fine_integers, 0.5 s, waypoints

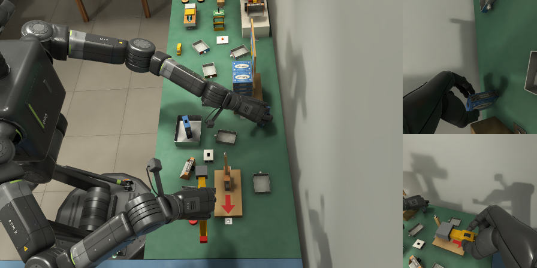R 557 -273 265, 0 59 -81, 100 1 0, 8, tips 16 31 124, 16 62 126, 6 45 63, -10 43 56, -22 42 51. L 744 133 66, 45 54 -71, -76 65 1, 31, tips 15 -24 124, 23 -69 125, 6 -70 125, -10 -41 66, -21 -39 59. Base. Camera 650 -723 1143, -9 58 -81, 100 3 -9
55712,-27322,26453,-18548,-18666,-6072,759,1555,3087,12383,1604,6222,12602,647,4469,6251,-992,4310,5572,-2189,4211,5058,74444,13337,6611,-10065,21761,4238,3078,1480,-2391,12445,2349,-6911,12523,639,-7027,12489,-987,-4063,6566,-2090,-3895,5937,0,0,0

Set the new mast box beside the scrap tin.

55709,-27327,26456,-18544,-18665,-6077,0,1755,4387,11983,1770,4689,12065,643,4473,6245,-1004,4334,5561,-2152,4212,5048,74994,14056,5136,-10068,21749,4233,1464,1490,-3260,12450,2350,-6030,12527,644,-6245,12491,-989,-4059,6568,-2133,-3894,5890,2,12,3
